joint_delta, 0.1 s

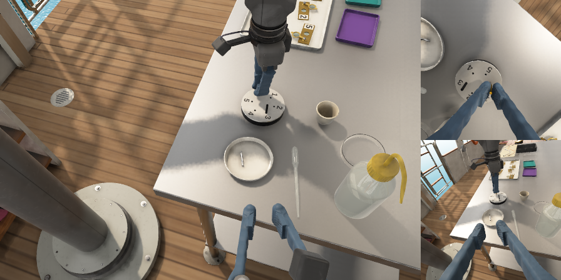R joints 61 42 -41 63 -98 110 71, 628 -238 192, 0 87 -50, 100 0 0, 22. L joints 92 14 -109 57 -105 91 -159, 665 111 47, -1 0 -100, -12 99 0, 3. Camera 579 -375 640, -5 51 -86, 100 -1 -6

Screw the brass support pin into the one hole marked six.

L490504523501474513682515
